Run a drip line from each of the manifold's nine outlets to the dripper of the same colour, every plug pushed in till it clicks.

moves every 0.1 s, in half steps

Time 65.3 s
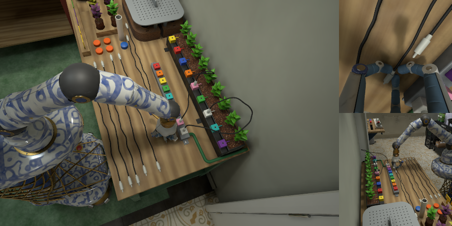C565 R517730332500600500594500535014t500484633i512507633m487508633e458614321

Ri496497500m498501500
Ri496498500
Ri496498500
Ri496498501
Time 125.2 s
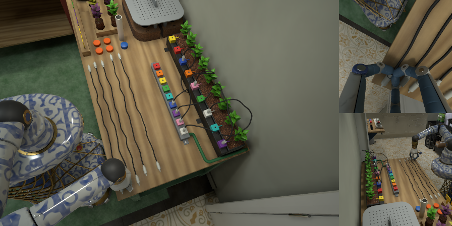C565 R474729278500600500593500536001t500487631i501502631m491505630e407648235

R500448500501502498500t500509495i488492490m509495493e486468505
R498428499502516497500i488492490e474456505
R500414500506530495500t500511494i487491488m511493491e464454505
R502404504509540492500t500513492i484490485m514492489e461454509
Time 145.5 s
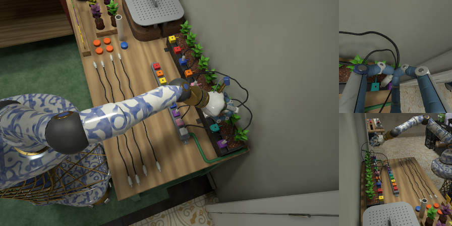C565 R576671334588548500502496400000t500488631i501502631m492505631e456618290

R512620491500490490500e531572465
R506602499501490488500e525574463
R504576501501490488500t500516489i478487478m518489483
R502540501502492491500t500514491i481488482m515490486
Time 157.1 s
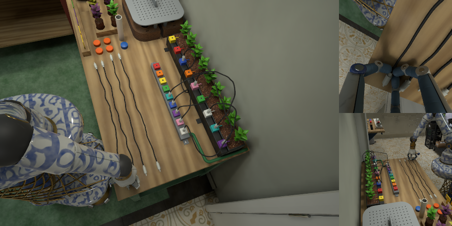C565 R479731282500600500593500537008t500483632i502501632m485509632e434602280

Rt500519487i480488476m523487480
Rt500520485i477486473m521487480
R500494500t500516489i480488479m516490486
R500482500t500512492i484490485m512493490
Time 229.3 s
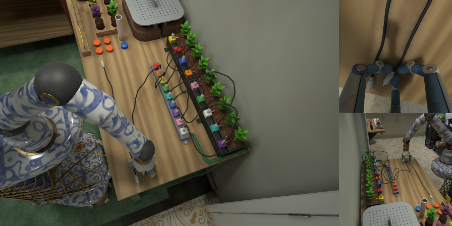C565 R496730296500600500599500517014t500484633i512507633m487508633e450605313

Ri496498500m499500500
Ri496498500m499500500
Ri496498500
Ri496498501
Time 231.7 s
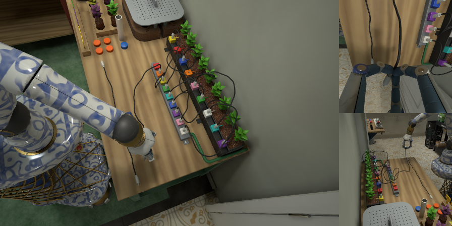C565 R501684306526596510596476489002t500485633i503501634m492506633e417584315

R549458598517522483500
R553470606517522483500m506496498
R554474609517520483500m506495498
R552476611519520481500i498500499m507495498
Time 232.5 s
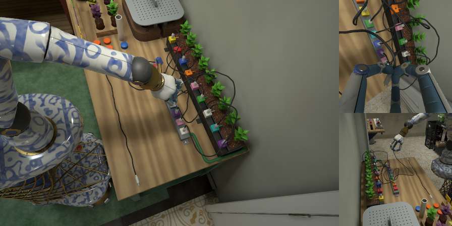C565 R524670353551583523580464452000t500489632i504499632m495503633e418585325

R552476611522518484500i473487470m526485470
R554478612523518485500t500519484i473488471m525486471
R555478610524516485500m525486472
R554478609524516485500
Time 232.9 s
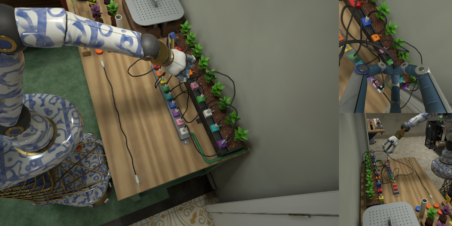C565 R534665375561574528570466438000t500489632i504499632m496502632e424589335

R554482609525516486500
R555488610525516486500
R551518600525514486500
R543560584526514485500
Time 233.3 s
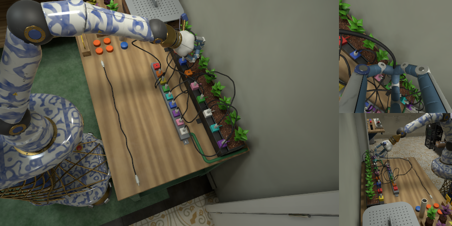C565 R545662398570563533559473424000t500489632i505499632m496502632e430597348

R532598554528512486500
R519622524527512487500
R510616503527512487500
R506594499530510487500
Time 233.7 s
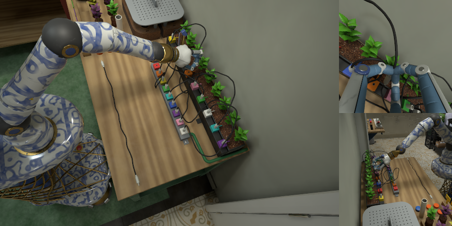C565 R550687406580548537548486413000t500489632i505499632m496502632e444608348

R501568498528508489500
R500546500522506491500
R499528502515504494500
R500514500
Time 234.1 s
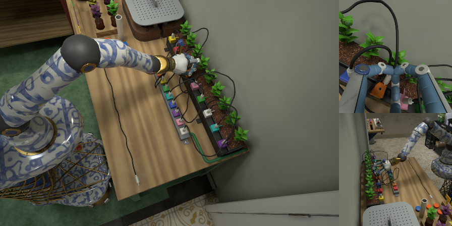C565 R550694407584538539544496410000t500489632i505499632m496502632e453615344

hold
hold
hold
hold
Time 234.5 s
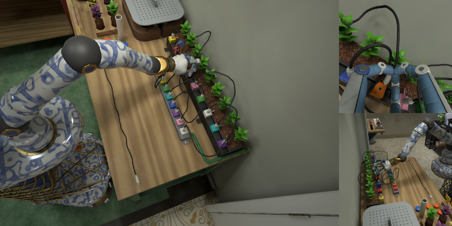C565 R551695406584537540544497410000t500489632i505499632m496502632e454616343

hold
R500504497
hold
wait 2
R497504498508502503500
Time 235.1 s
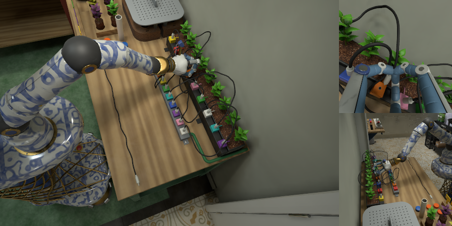C565 R551695406584537540544497410000t500489632i505499632m496502632e454616343

R494506495514506505500
R493508492517508507500
R492508494517508507500
R494510495
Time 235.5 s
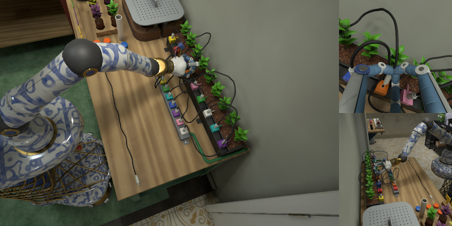C565 R549696405584537539539509408000t500489632i505499632m496502632e455616341

R497512498
R500512500
R500510500
R496508499
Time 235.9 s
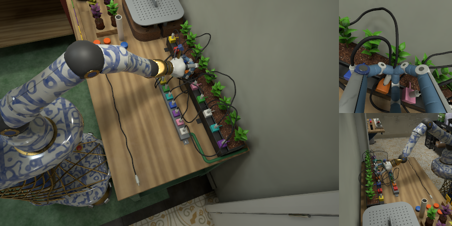C565 R549698405584537540539510408000t500489632i505499632m496502632e456617340

R491504496
R489504494502500501500
R489506494
R488506496500500500500
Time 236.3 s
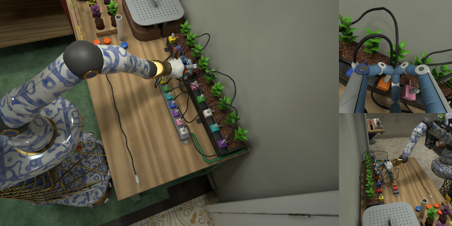C565 R547698404584537540539511408000t500489632i505499632m496502632e456616339

R488506496
R492508497
hold
hold
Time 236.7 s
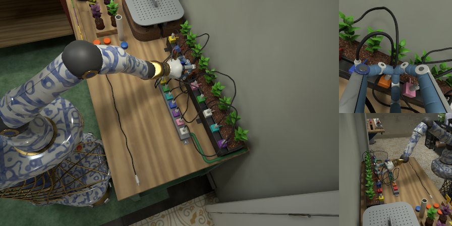C565 R546698403584537540539511408000t500489632i505499632m496502632e455616339

R498514499
R498520499
R498524499
R497528500
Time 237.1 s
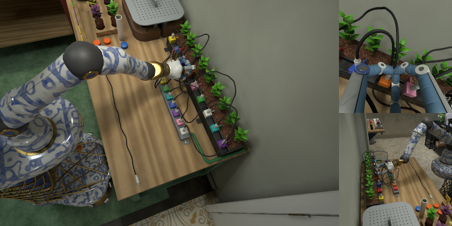C565 R545699403584537540539511408000t500489632i505499632m496502632e456616339

R500530500
R500530500
R498526499
hold
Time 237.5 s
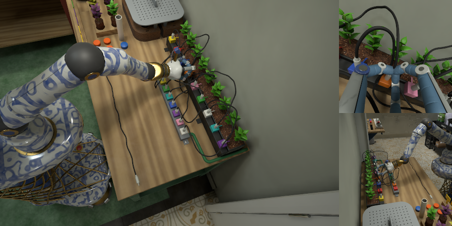C565 R546700403584536540539511408000t500489632i505499632m496502632e457618339

R497516500
R497508500
R497506500
hold
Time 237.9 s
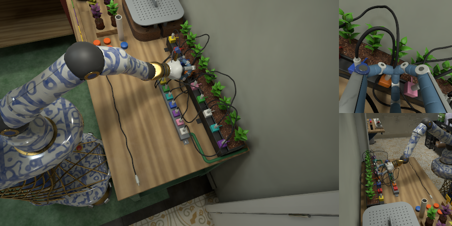C565 R546700403584537540539511408000t500489632i505499632m496502632e456617339

hold
R501506498t500517486i476489475m522487475
R501504498t500507494i489497489m509495489
R500500497t500494500i507507498m492505498
R494496495t500490502i514511501m486508501
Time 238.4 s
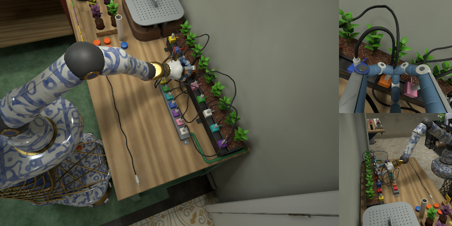C565 R546700403584538540539511408000t500488631i505500631m494504631e456617339

R484486491t500489502i516512501m485508501
R472476487t500493500m487507502
R459468482t500498499i504503500m492505500
R446462475502502501500m499501500
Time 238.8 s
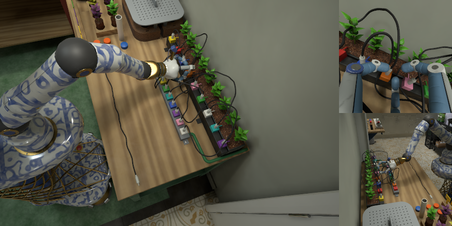C565 R540695400584537540539511408031t500477633i520511632m479512633e452610337

R428450466508516509500t500502500i499499501m503499500
R413440463517530520500
R405436464525544526500
R401442466531554528500m501499500
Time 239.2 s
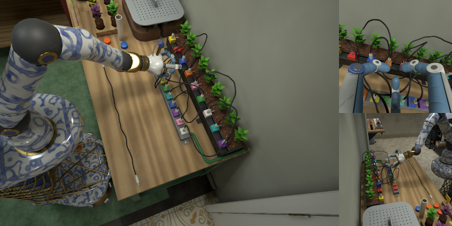C565 R522682392586544528518526405027t500479633i519510633m481511633e434595334

R393460483534554525500
R386480500533552522500
R386506523532548521500
R389528540532544521500
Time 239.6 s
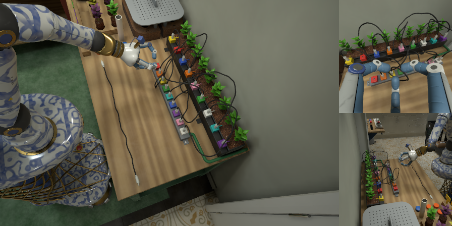C565 R498677391584554509477549416026t500479633i519510633m482511632e418587336

R394538549530542520500
R396542553529538521500
R397544555527534525500
R398544554524530528500
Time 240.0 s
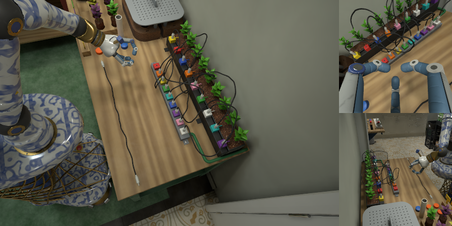C565 R475686401575566499448559438026t500479633i519510633m482511632e417589344

R398542554521526533500
R398544554520522537500
R401548553516518542500
R406556550512514548500
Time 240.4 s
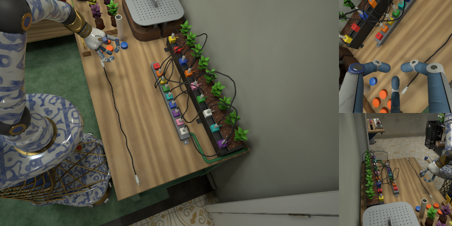C565 R453695412556583498425550457026t500479633i519510633m482511632e419593351

R422576542508510553500
R443592533506506556500e573548519
R466590522505502554500
R486578512503500550500
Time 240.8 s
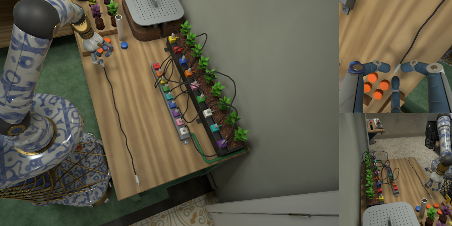C565 R439713419521598499409519462026t500479633i519510633m482511632e432602356

R496558505503498540500
R500542503503498527500
R502522501503498512500
hold
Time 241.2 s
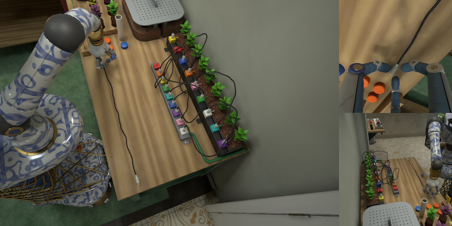C565 R438722419501600500408501461026t500479633i519510633m482511632e443611355

hold
hold
R494520495
R487534490499502502500
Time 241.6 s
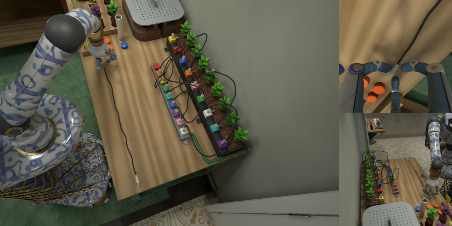C565 R438723419500600500408500461026t500479633i519510633m482511632e443611355

R489536494
R495532496
R497528498
R498522499
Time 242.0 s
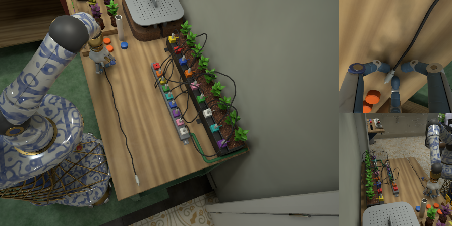C565 R436729418499600500408499462026t500479633i519510633m482511632e444614358

R500512500
hold
hold
Rt500504500i496498500m504498500
hold
